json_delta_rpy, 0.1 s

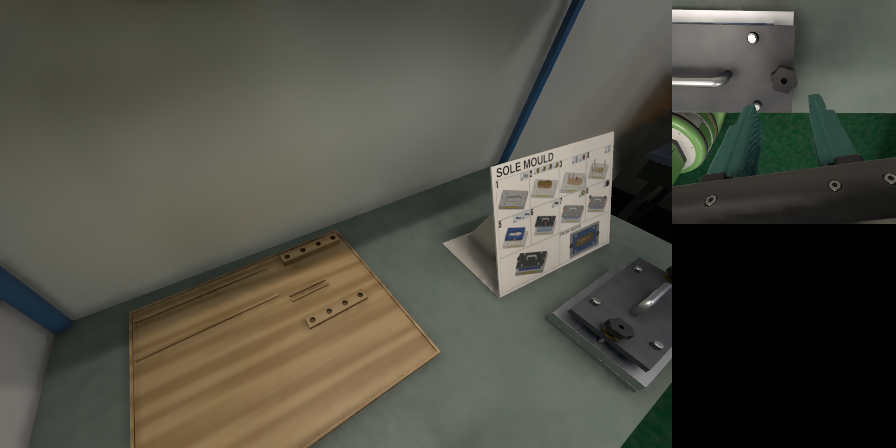R 383 -644 192, 0 0 -100, 9 -100 0, 44. Base. Head -35 42. Camera 511 147 542, 61 -42 -67, -57 -82 0

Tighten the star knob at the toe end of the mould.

{}
